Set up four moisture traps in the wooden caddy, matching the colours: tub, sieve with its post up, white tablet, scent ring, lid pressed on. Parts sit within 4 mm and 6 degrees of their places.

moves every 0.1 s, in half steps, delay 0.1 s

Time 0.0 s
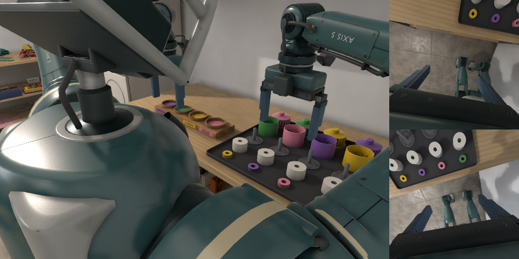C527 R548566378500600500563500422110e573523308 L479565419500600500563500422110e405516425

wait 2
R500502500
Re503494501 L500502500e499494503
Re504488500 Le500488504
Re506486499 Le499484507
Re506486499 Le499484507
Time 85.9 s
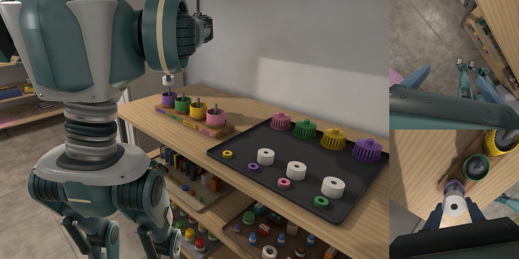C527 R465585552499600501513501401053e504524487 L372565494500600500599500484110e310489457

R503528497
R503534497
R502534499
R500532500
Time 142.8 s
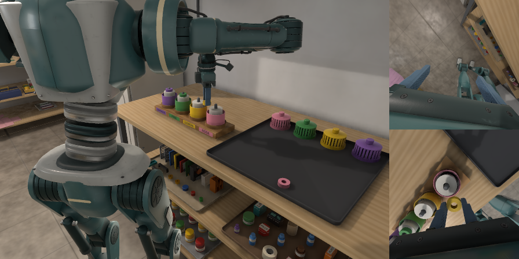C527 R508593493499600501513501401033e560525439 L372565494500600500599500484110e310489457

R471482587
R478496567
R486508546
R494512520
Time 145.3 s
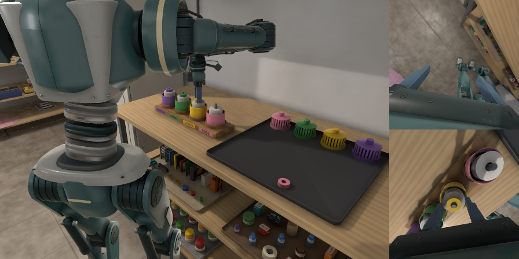C527 R500598514499600501512501401052e549528458 L372565494500600500599500484110e310489457

R531446447
R542468424
R548496412
R552514406498500501503
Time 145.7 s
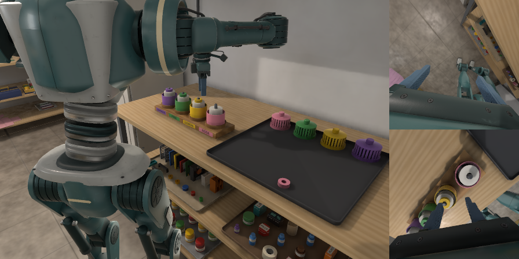C527 R506588503500600501512501401052e557524447 L372565494500600500599500484110e310489457

R552522406
R550524407
R550524407
R550524407
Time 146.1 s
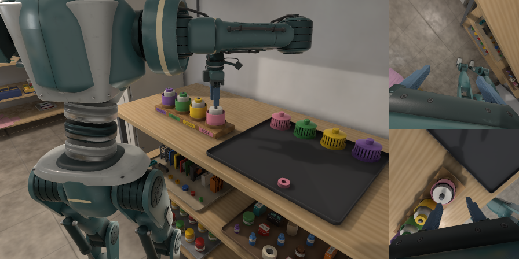C527 R517592483499600501512501401055e564524425 L372565494500600500599500484110e310489457

R550524407
R550524407
R550524407
R550524407e474482389
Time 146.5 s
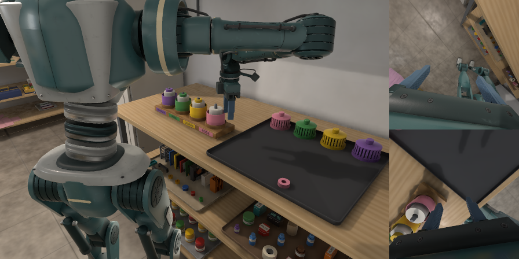C527 R528597463499600501512501401055e565522400 L372565494500600500599500484110e310489457

R552524406e464482391
R550522407e456480397
R550524407499498498500
R551524404
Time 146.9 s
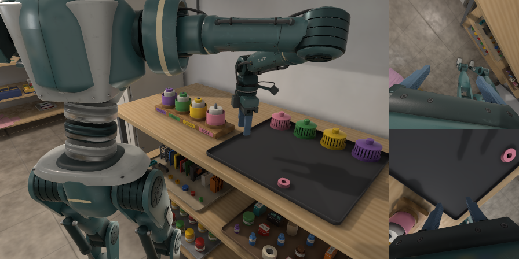C527 R539602444499600501512501401055e558517376 L372564494500600500599500484110e310489457

R551524404498500501500
R550522407e450476443
R551524409e454478451
R551526409e457482458
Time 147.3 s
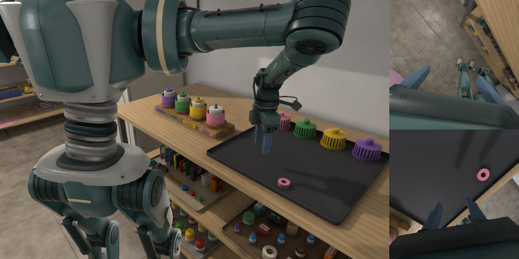C527 R551607424499600501513501401055e547510361 L372565494500600500599500484110e310489457

R546526413
R536526433
R523524454
R512514477
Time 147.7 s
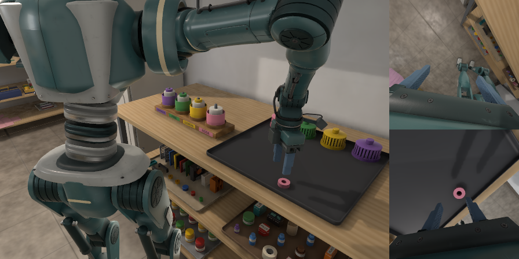C527 R561613406499600501513501401055e540507354 L372565494500600500599500484110e310489457

hold
R500500500
hold
R501504502e510496507 Le502490504
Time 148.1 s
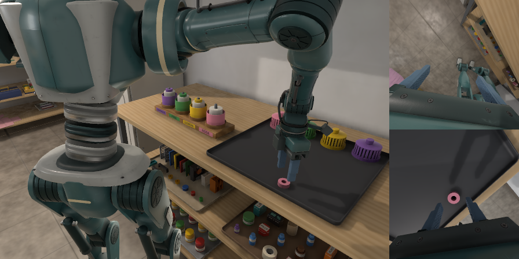C527 R562615403499600501513501401055e540507354 L372565494500600500599500484110e310489457

R501520502e516506510
R499536503
R499544503500498500500
R500540500
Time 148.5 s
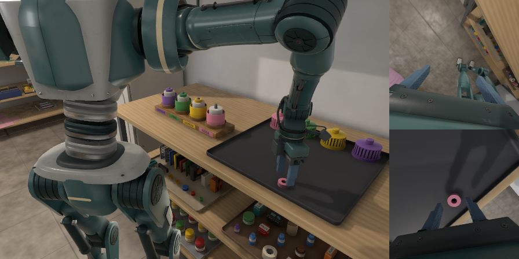C527 R562620404499600500513501401055e543509356 L372565494500600500599500484110e310488458

R500526500
hold
R500500500
R500498500500500500474
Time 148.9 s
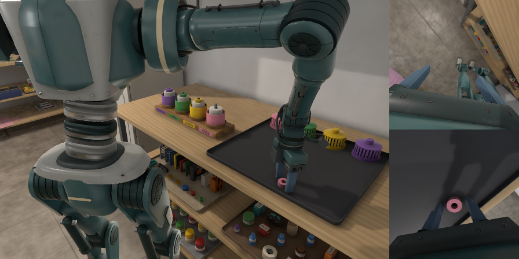C527 R562625404499600500513501401055e546511359 L372565494500600500599500484110e310488458

hold
R500500500
hold
hold
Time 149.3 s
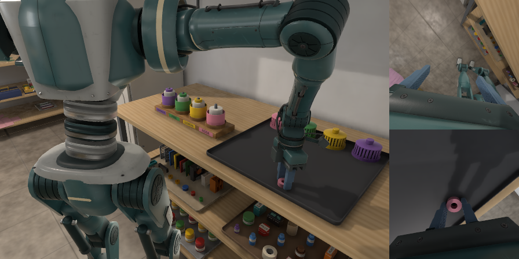C527 R562625404499600500513501401033e546511359 L372565494500600500599500484110e310488458

hold
R498496501500500500494
R498478505
R492460517e484486485
R479450545e492492493
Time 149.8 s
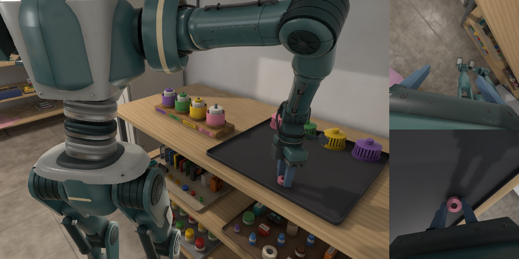C527 R562622405499600500513500401033e545510358 L372565494500600500599500484110e310488458

R466450575e508502507
R459456593
R453464600
R453468600502500499500
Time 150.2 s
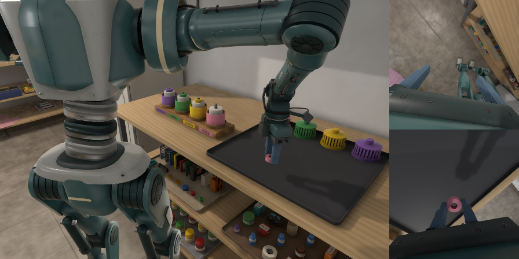C527 R554611421499600500513500401033e546510360 L372565494500600500599500484110e310488458

R454468602502500499500e546530563
R453468600e546534573
R451468601e547530584
R453470600e545526594
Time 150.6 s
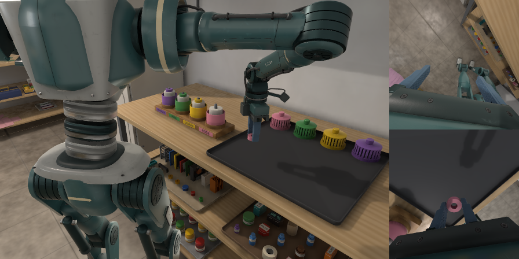C527 R543604442500600500513500401033e556516373 L372564494500600500599500484110e310488458

R455470599
R454468602
R451468601
R453470600
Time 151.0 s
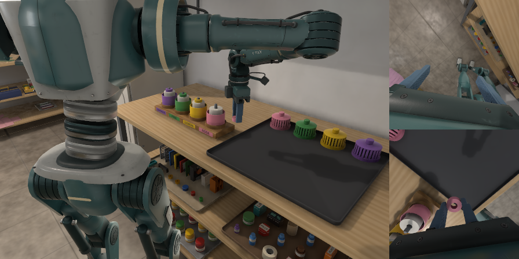C527 R533597463500600500513500401033e564520395 L372565494500600500599500484110e310488458

R451470601
R452472598
R457476594
R465486577
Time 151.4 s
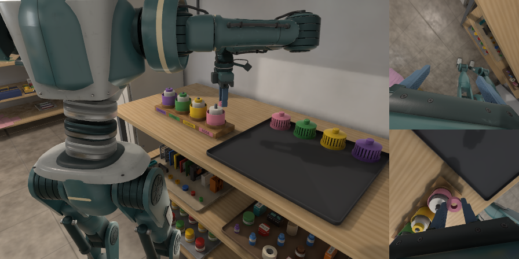C527 R522591485499600500513500401033e565522421 L372565494500600500599500484110e310488458

R473496556e486494561
R486500528
hold
hold
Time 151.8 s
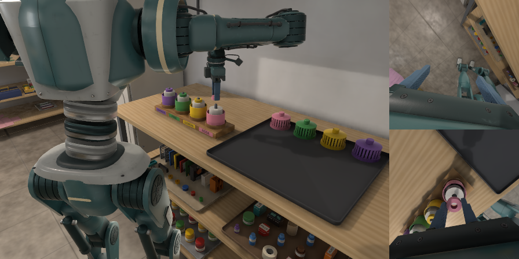C527 R518590495500600500513500401033e562521435 L372565494500600500599500484110e310488458

hold
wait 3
R501502497
hold
hold
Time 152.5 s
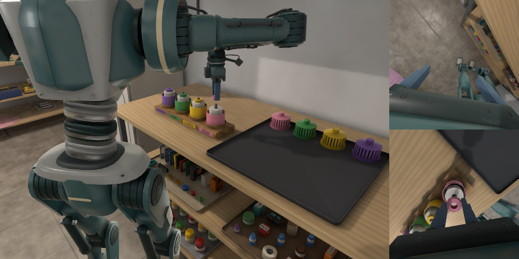C527 R518590494499600500513500401033e562521434 L372565494500600500599500484110e310488458

hold
R500512500
R500524500
R500530500500502500500
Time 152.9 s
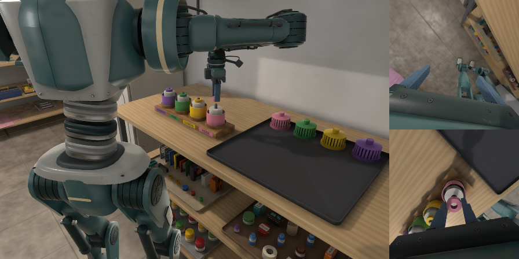C527 R518592494499600500513500401033e562521434 L372565494500600500599500484110e310488458

R500530500
R500530500
R500526500
R500516500
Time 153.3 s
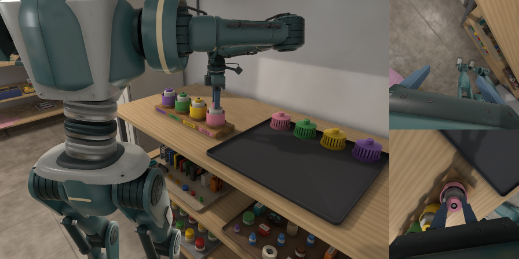C527 R518598494499600500513500401033e562524435 L372565494500600500599500484110e310488458

hold
hold
R500502500499500498510
R500502500499500498509
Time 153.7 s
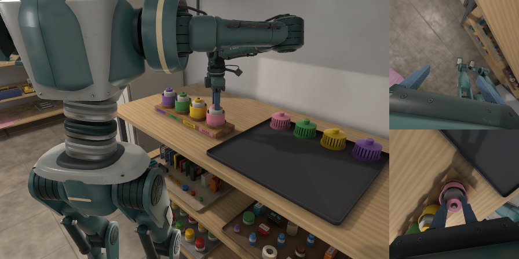C527 R518599494499600500513500401033e562524436 L372565494500600500599500484110e310488458

hold
hold
R502488499500500500510
R504466498
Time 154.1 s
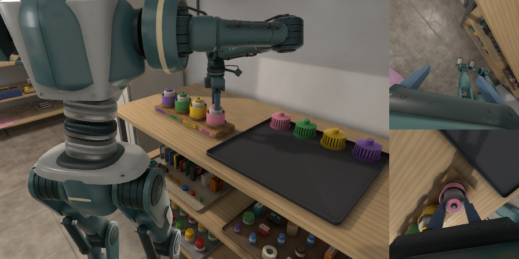C527 R518600494500600500513500401043e561524436 L372565494500600500599500484110e310488458

R524456489
R560464473502500499500
R587482460501500497492
R600496455500500496500
